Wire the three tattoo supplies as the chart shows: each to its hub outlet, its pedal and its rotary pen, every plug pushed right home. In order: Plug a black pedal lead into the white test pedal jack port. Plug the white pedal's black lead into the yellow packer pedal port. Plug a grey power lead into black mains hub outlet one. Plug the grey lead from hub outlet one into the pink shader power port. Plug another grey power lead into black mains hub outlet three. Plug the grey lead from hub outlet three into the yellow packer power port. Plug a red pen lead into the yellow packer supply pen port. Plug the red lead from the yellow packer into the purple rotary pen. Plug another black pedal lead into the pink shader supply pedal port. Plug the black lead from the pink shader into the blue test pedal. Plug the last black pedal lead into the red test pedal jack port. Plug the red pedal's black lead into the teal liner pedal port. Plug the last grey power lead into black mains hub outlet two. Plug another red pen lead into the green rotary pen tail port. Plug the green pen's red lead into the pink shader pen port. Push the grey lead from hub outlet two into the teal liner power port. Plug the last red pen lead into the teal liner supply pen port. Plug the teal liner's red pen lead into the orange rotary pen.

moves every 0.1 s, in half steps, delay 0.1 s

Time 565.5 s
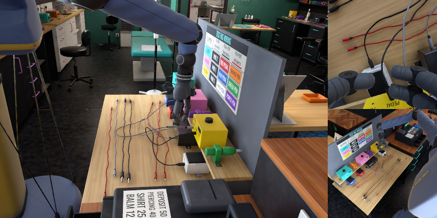C525 R520630486496600491542510590021t500477659i515521660m485521660e448501430

R487496473501536499500
R485498472503538497500
R485496472503538497500
R487496471504536499500
R487498473503536497500
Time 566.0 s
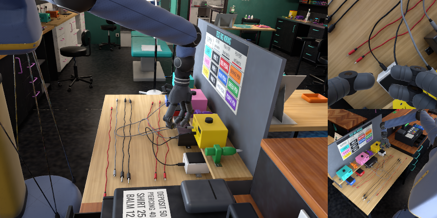C525 R517630479495600495568507573021t500477659i515521660m485521660e442502423

R485500472503536497500
R485502472503536497500
R485504472503536497500
R484508471501536499500
R485510472501536499500
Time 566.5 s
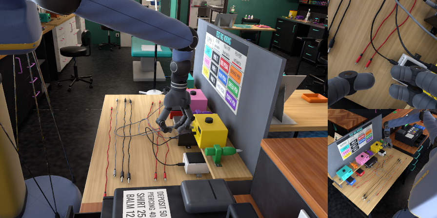C525 R514632471496600498589504546021t500477659i515521660m485521660e434503416

R487514471501536496500
R484522471501534496500
R483532469501534496500
R483542469501534496500e484510488
R481560471500528497500e491516494
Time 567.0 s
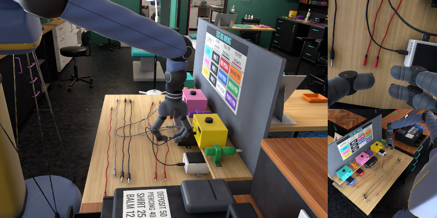C525 R510641462499600500599501512021t500477659i515521660m485521660e428505412

R485570475500522497500e499524501
R486564480500516497500e500520503
R489546489500508497500
R493520496501504499500
hold
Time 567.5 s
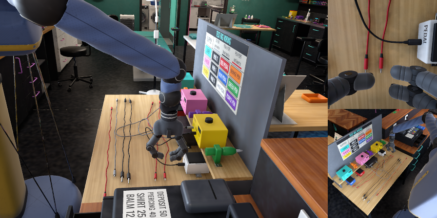C525 R508654458500600500600500501021t500477659i515521660m485521660e428509412

hold
hold
R499514504499498501500t500501500i500499500e510522510
R499534507500498506500t500503499i500498499m500499500e527532524
R499554513499498510500t500502500i500498500m500498500e544538540
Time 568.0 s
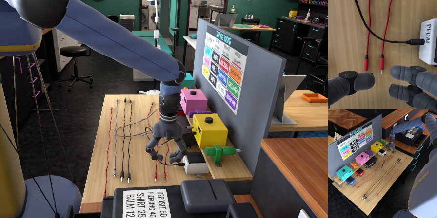C525 R507658458498600500600502502019t500479659i515520660m485521660e430512413

R500564514499496513500t500502499i500498499e553536551
R497566514499496510500t500504498i500496499m500497499
R499554507500498506500t500499500i500500501m500501500
R497538503t500499501i500501500m500500501
R496526499m500500501
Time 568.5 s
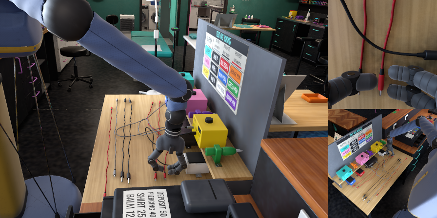C525 R508674461490599500599510504016t500480658i515518660m485519660e439520423

R496510501
hold
hold
hold
Ri500500501
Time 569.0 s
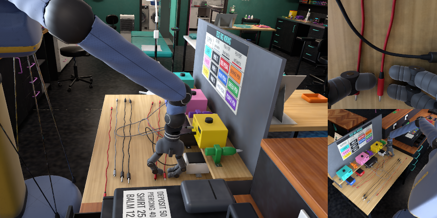C525 R508676461490600500599510504016t500480658i515519659m485518660e439521423

Rm500501501
hold
Rt500505500i500495500m500496500
hold
Rt500505500i500495500m500496500
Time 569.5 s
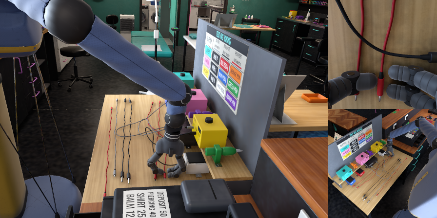C525 R508676461490600500599510504008t500484658i515514660m485515659e439521423

Rt500504500i500496500m500496500
Rt500503500i500496500m500496500
Rt500503500i500495500m500496500
Rt500498500i500495500m500501500
Rt500500499i500499500m500500501
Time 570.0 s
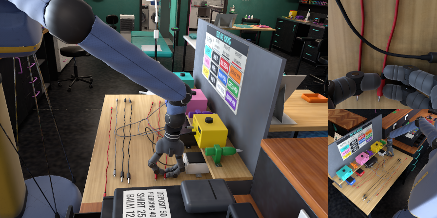C525 R508676461490599500599510505002t500486659i515510660m485511660e439521423

Rt500503498i500498499m500498499
Rm500497499
R497494506
R497486517
R496478530499496499500t500503499
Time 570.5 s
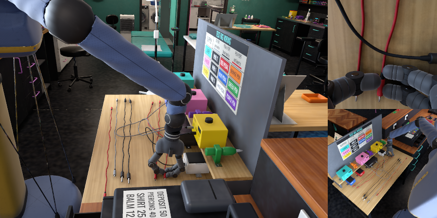C525 R508675462490600500599510505001t500487658i515510660m485511660e439521423

R495472537499490499500
R496466530500480497500t500504498i500497498m500497499
R497462520501470496500t500505498
R496460507500464494500m500496499
R496460501500462494500t500505497i500496498m500495498e490478487
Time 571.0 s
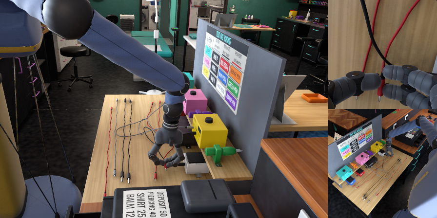C525 R507667468494600498597507525001t500487659i515510660m485511660e438517421

R496460499501462496500t500506497e488478486
R496460501501462496500t500507496i500495497m500494497e488480486
R497460500501462496500e488482486
R497460500503462494500e487480485
R496460501503462494500t500508495i500494496m500493496e481484482
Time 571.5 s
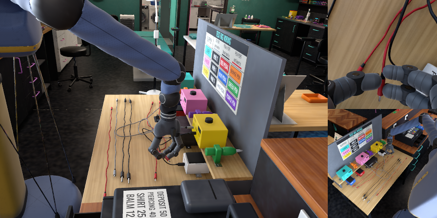C525 R507656468500600499579501561001t500487659i515510660m485511660e434510416

R496460501503462494500e483484483
R496460501504462496500e484484485
R499460501504464496500t500509494i500493496m500492496e481488485
R499460501503464497500
R501462504504462496500t500510494i500492496m500491496
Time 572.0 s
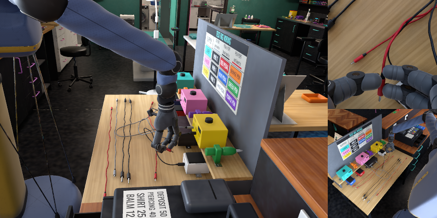C525 R507647468503600502557496582000t500487659i515510660m485511660e428505411

R504464507506462497500
R506462508506462497500t500511493i500491495m500490495
R507462510506462497500
R507464510504462499500t500512492i500490494m500489494
R510466510504462499500
